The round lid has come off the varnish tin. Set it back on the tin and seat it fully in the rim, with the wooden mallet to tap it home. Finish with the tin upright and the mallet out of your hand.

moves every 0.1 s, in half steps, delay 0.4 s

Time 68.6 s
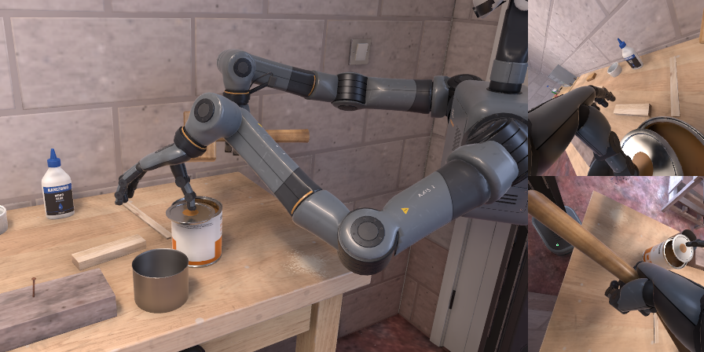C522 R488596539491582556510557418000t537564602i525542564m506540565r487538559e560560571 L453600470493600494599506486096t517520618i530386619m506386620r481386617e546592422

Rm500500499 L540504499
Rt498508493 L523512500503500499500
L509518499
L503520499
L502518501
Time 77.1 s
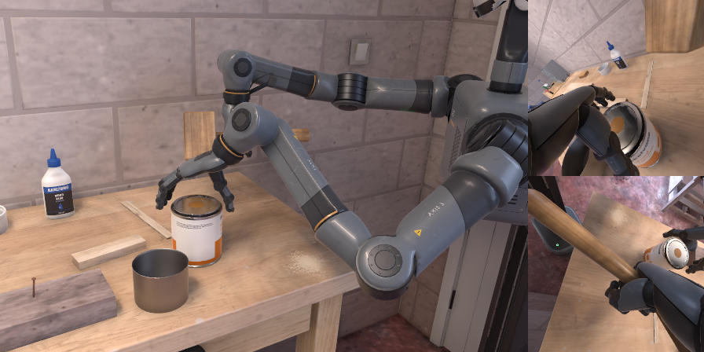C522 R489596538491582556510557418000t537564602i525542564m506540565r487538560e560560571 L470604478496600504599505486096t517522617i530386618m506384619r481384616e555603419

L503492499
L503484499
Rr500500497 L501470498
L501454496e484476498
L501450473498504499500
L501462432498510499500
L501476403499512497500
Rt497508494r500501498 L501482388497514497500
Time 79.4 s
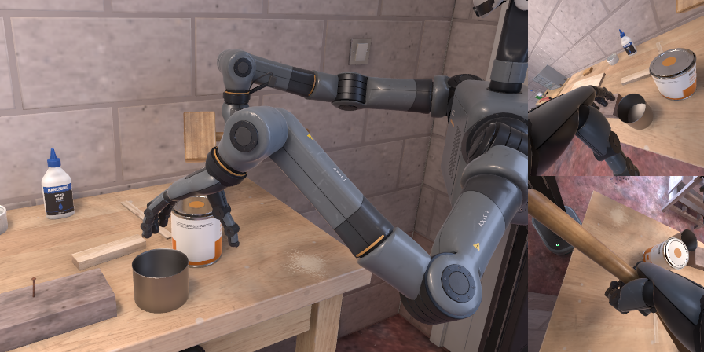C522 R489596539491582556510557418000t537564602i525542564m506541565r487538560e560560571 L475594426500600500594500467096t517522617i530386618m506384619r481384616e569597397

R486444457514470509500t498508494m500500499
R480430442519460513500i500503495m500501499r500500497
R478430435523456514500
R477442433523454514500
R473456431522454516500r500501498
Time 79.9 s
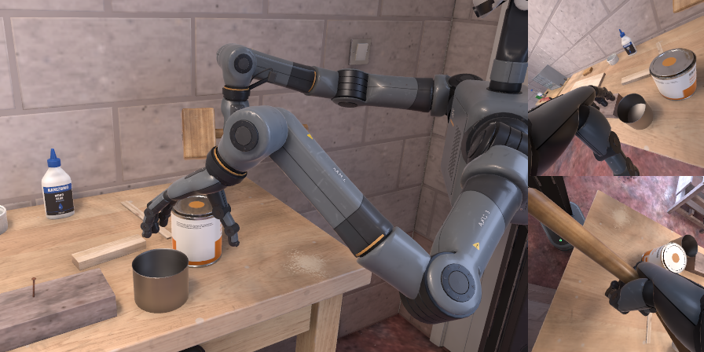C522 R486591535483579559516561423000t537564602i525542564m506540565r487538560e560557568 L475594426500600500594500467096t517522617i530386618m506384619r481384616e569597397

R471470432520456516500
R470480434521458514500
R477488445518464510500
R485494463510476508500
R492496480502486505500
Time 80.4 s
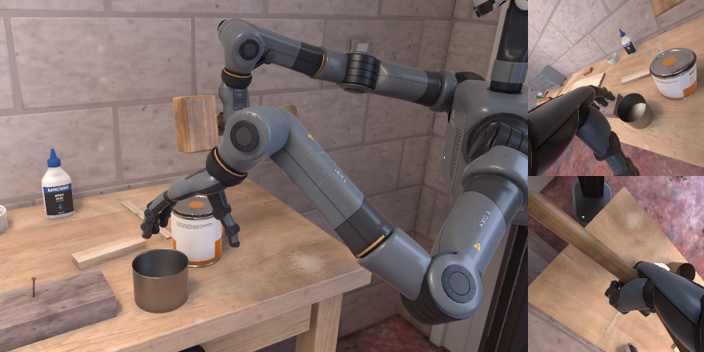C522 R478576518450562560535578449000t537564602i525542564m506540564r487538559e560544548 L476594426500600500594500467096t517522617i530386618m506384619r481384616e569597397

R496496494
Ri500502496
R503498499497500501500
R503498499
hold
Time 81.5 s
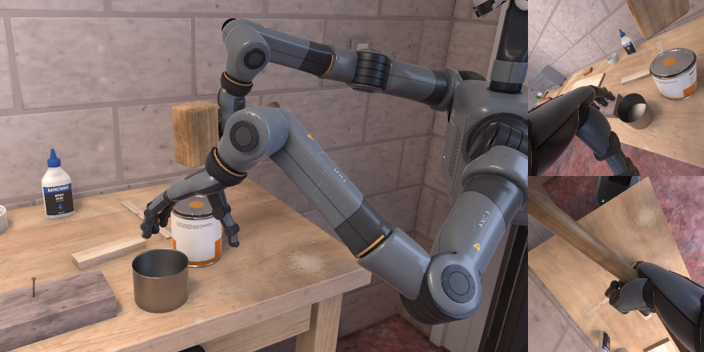C522 R473574507432551553539586468000t537564602i525542564m506540564r487538559e563540535 L475594426500600500594500467096t517522617i530386618m506384619r481384616e569597397

R503416497t500500498
R504310499t502495500
R505318498t502495500m500500499 L503496499
R507412498t501496501
R500548500t500499501i500502496
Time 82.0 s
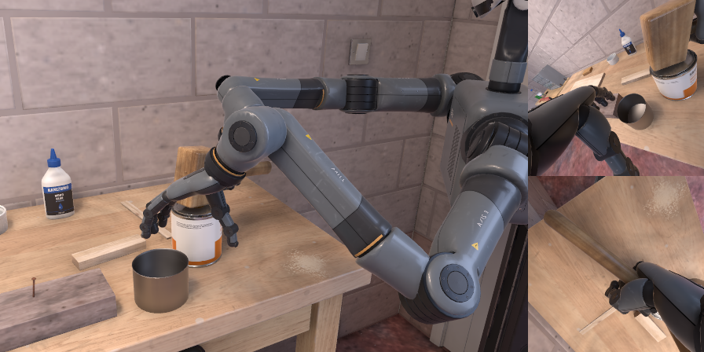C522 R471602507430548553537588469000t537564602i525542564m506540565r487537559e560555540 L475594426500600500594500467096t517522617i530386618m506384619r481384616e569597397

R494664504t499503500i500501497
R495698502
R500612500t499501500i500500497r500501499
R508490496t499501501i500501497 L505498498
R507366498t499500500i500501497
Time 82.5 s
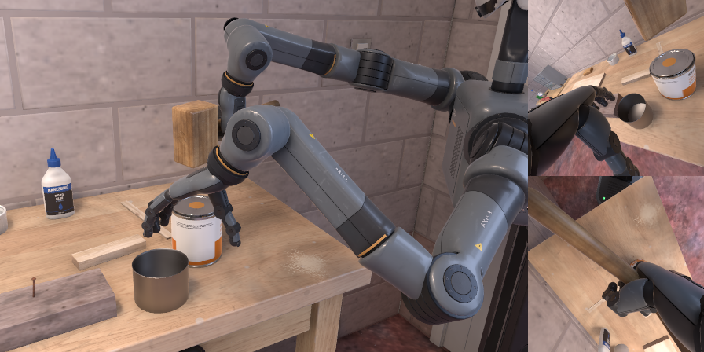C522 R472576506431548554537588470000t539558602i525541564m506540565r487538559e562542535 L476594426499600500594501467096t517522617i530386618m506384619r481384616e569597397

R501296498
R503352499t500501499 L502498501
R504442499t500503499
Rt499504499
R497500501t499504499i500502498r500500498
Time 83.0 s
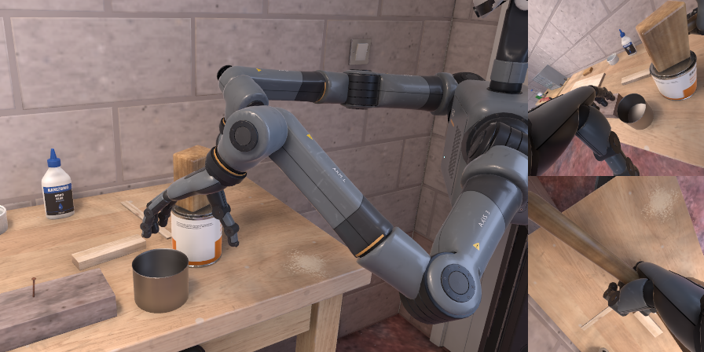C522 R472591507431548554537588470000t538559604i525540564m506540565r487538560e560549539 L475594426500600500594500467096t517522617i530386618m506384619r481384616e569597397

Rt499505498
Rt499506497
Rt499507497i500502498
Rt498507496i500503499
Rt498508495m500501499
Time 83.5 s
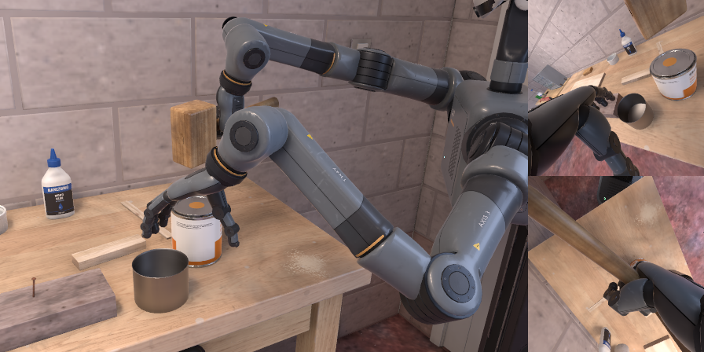C522 R472573507431548554538588470000t538560604i525540564m506540565r487538560e564539533 L475594426500600500594500467096t517522617i530386618m506384619r481384616e569597397

R501498503
R506498513493504495500t499508494i500503498
R514498526486512491500
R524502551476522485500
R532508571467532480500t498508494e482524593
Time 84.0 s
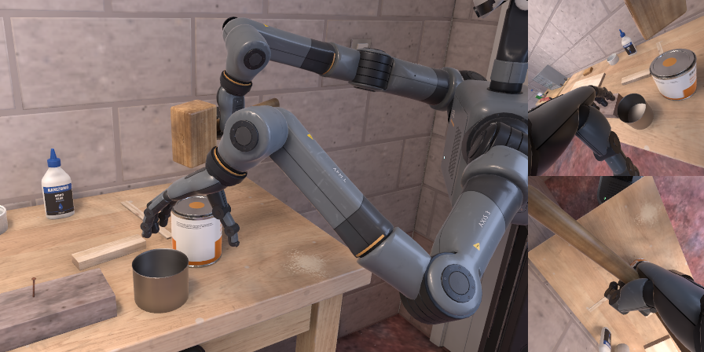C522 R472572507431548554537588470000t537562604i525541564m506540565r487538560e564539533 L475594426499600500594500467096t517522617i530386618m506384619r481384616e569597397

R533518575462538476500r500500498
R529528563460540475500
R526538547460540475500t498507494i500502498
R521548535460540475500
R518554532460538475500t498507494
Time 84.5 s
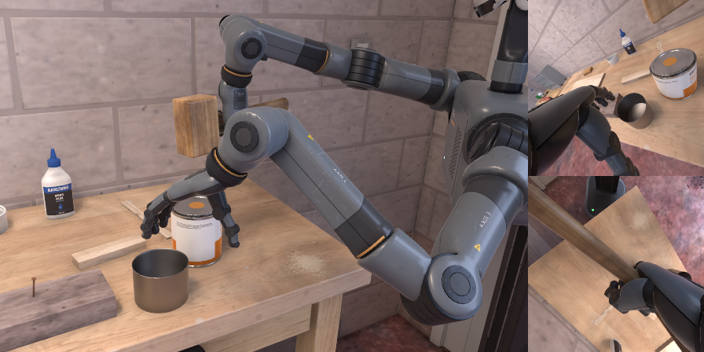C522 R477574516444562555540578452000t538564602i525542564m506541564r487538559e560542546 L476594426500600500594500467096t517522617i530386618m506384619r481384616e569597397

R516554533460538475500t498507494
R517554536460538475500
R517556536460540475500i500502497
R514562533462538476500m500500499
R509570529462538476500t498506495m500499500
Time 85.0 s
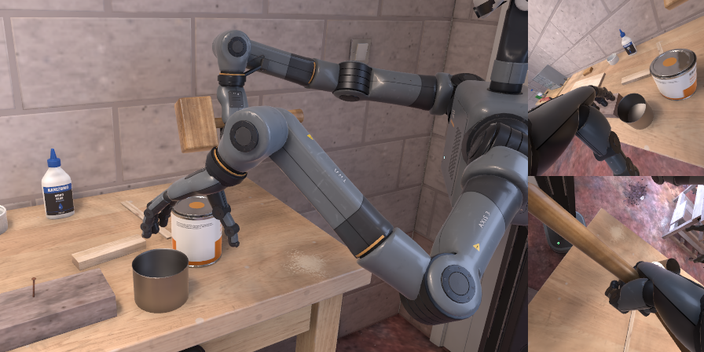C522 R485587529481589542529546416000t537564602i525542564m506541564r487537559e559553561 L475594426500600500594500467096t517522617i530386618m506384619r481384616e569597397

R502582520461538478500
R495592515463538478500m500501500
R492586510472528484500m500501500r500501498
R492572504480520491500
R496552501491510497500
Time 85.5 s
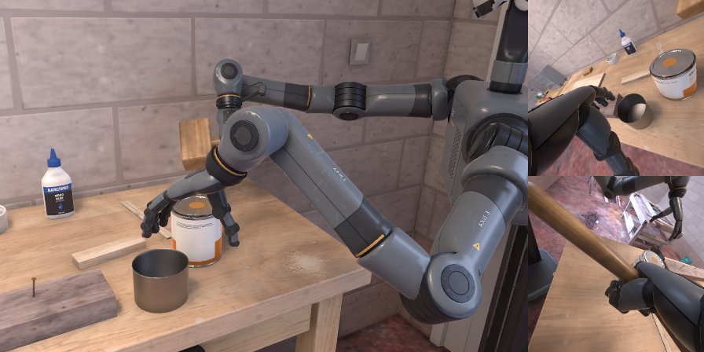C522 R489605536513599509502509400000t537564601i525542564m506540564r487537559e562568572 L475594426500600500594500467096t517522617i530386618m506384619r481384616e569597397

R498536499497504501500t498506495
R498522499r500502497
R497512501
R497504501m500501499r500502498
hold
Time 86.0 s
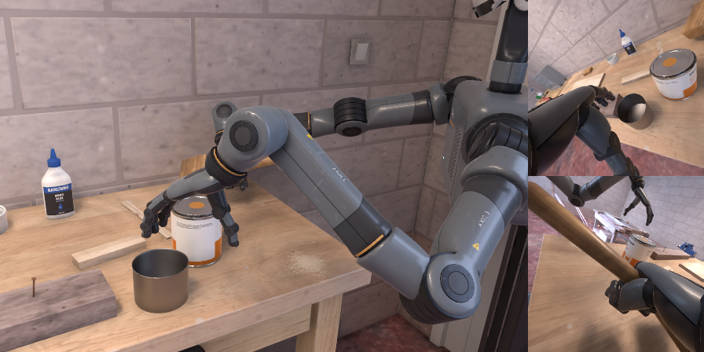C522 R489625538527595482478488403000t537564601i525542564m506540565r487537559e563577570 L475594426500600500594500467096t517522617i530386618m506384619r481384616e569597397

hold
Rt498505496m500500499
Rt501496501i500503500m500499500r500500501
Rt501490506i500498511m500499504
Rt499475517i499504538m500501523r501497512
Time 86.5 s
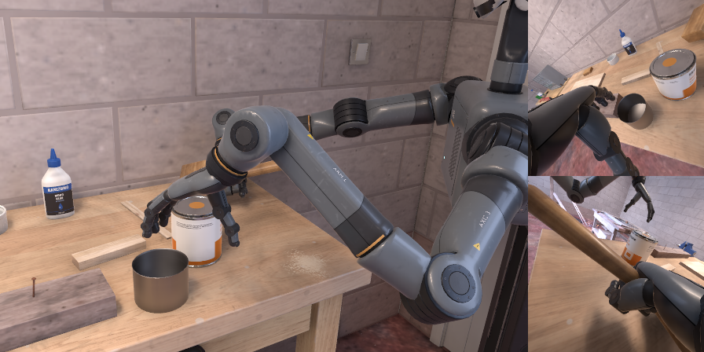C522 R489630537526595481477487403000t537564601i525542564m506541565r487538559e563578568 L476594426499600500594500467096t517522617i530386618m506384619r481384616e569597397

Rt491449523i501531556m500527551r500509542
Rt483437513i505568543m500560553r497546558
Rt485452503i505556520r495570544
Rt489472496i503534499r495560516
Rt494489497i501509498m500517499r497531499
Rt496496499i500504499m500511499
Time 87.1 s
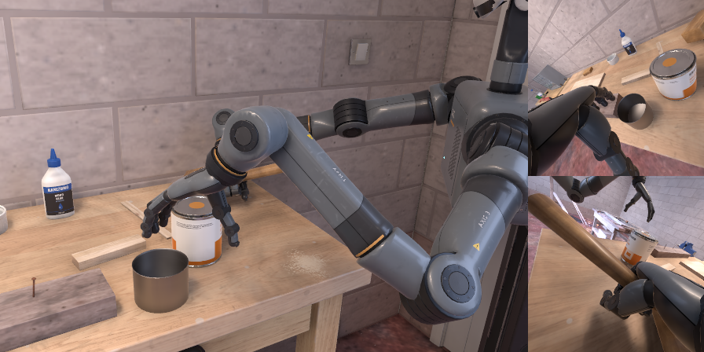C522 R489630538526595482477487403000t536538620i524546605m506542592r488534578e563578569 L475594426500600500594500467096t517522617i530386618m506384619r481384616e569597397

Rt498498500
hold
hold
hold
R502486501i500499500
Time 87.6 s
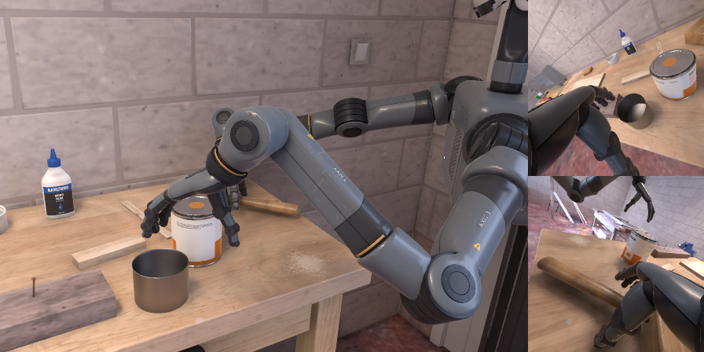C522 R489629537526595482478488403096t519488622i529607623m506602625r482606621e563577569 L476594426499600500594500467096t517522617i530386618m506384619r481384616e569597397

R502466501t499500500
R504440499
R509418499
R520408497
R530408494e513510534
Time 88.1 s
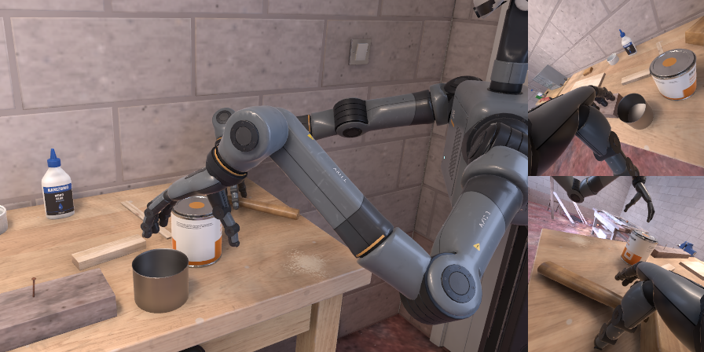C522 R489629537526595482477488403096t518487622i529606623m506607624r482607621e563578569 L476594426500600500594500467096t517522617i530386618m506384619r481384616e569597397

R537418492
R537424492
R530444494
R518466496
R507484498
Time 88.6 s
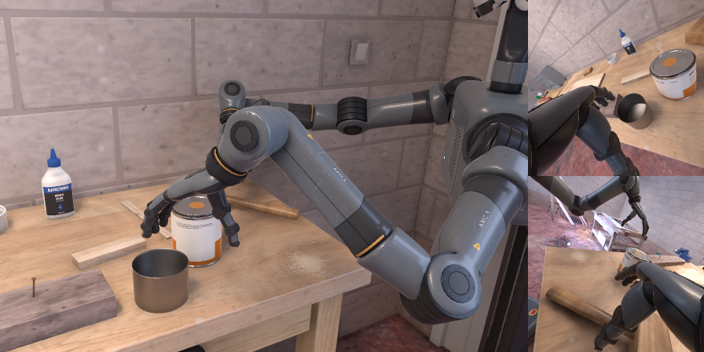C522 R492608537525595482477488403096t517487622i529606623m506607624r482607621e566579578 L476594426500600500594500467096t517522617i530386618m506384619r481384616e569597397

hold
R500500500
R503500499500498500500
hold
R500500500
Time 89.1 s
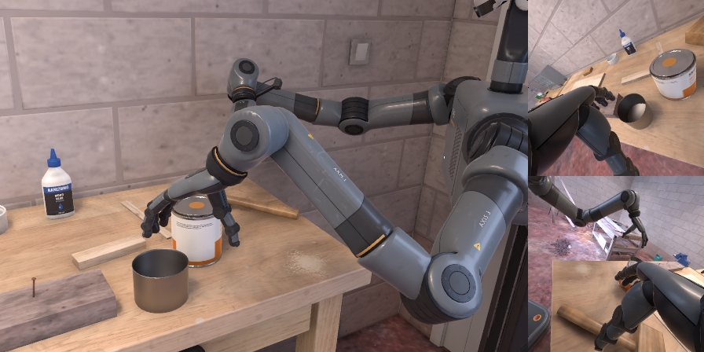C522 R498595535525595482477487403096t517487622i529606623m506607624r482607621e568580583 L476594426499600500594500467096t517522617i530386618m506384619r481384616e569597397

hold
hold
hold
hold
hold
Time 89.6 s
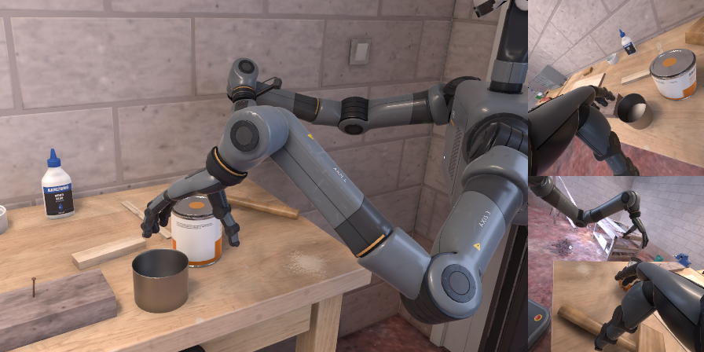C522 R498595535526595482478487403096t517487622i529606623m506607624r482607621e568580583 L476594426499600500594500467096t517522617i530386618m506384619r481384616e569597397

hold
hold
hold
hold
hold
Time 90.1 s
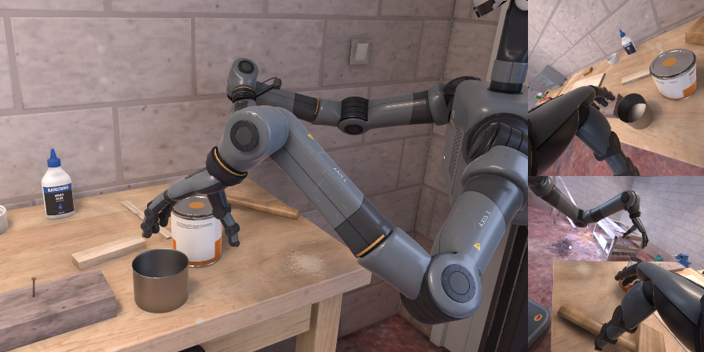C522 R498595535526595482478487403096t517487622i529606623m506607624r482607621e568580583 L476594426499600500594500467096t517522617i530386618m506384619r481384616e569597397

done
